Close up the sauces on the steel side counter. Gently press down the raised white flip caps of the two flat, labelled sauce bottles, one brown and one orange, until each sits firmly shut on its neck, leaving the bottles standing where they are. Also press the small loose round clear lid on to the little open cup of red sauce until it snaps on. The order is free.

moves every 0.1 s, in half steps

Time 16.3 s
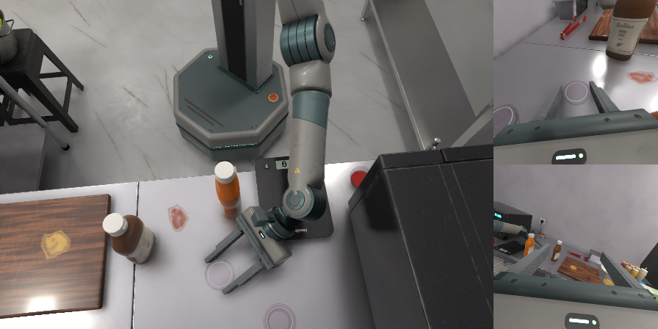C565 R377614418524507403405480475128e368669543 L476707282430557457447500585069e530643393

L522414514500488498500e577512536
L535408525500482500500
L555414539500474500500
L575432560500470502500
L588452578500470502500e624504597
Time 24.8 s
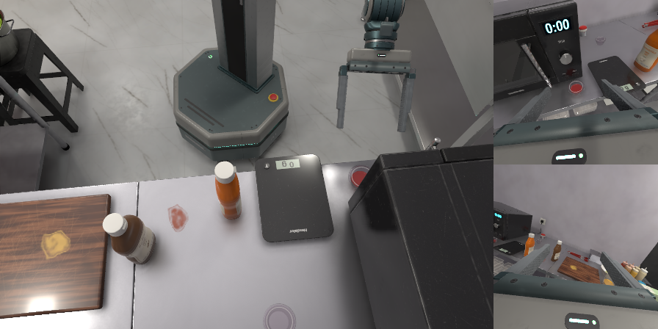C565 R378614418524507403405480475128e368669542 L567678358492557418400500509128e576649497

hold
hold
hold
hold
hold
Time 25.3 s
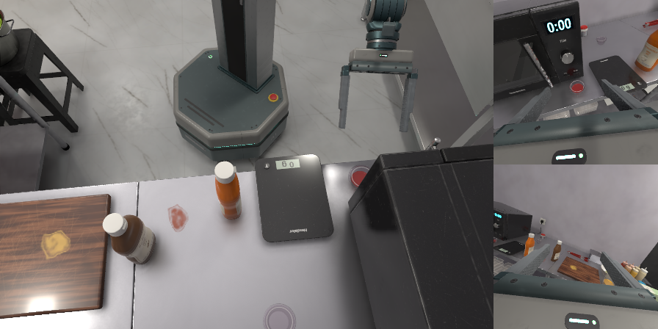C565 R377614418524507403405480475128e368669542 L568678358493557418400500509128e576649497

hold
hold
hold
hold
hold
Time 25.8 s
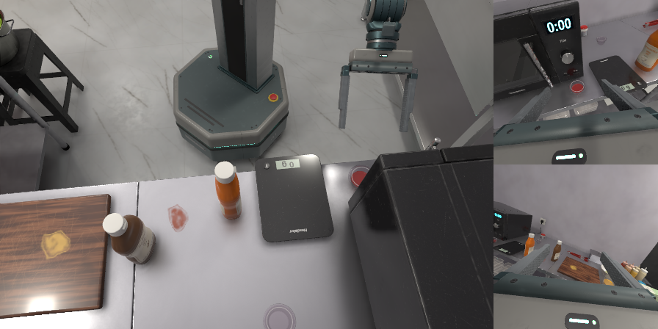C565 R377614418524507403405480475128e368669542 L568678358493557418400500509128e576649497

done
